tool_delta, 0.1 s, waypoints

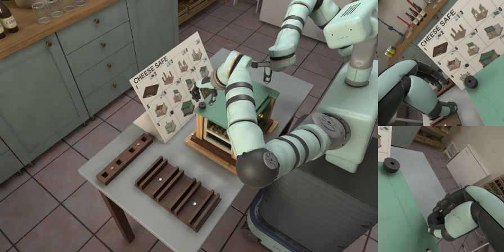R 296 681 826, -1 100 1, 23 -1 97, 20, tips 12 23 104, 20 55 105, 5 56 105. L 48 639 666, 0 100 0, 88 0 -48, 34, tips 13 -16 104, 20 -62 105, 6 -63 105. Base. Camera 917, 0 76 65, 100 0 0

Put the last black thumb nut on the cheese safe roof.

R474474494501499515485t501513496i498493498m500492497 L500500500500500501501t500500500m500499500 B500500500
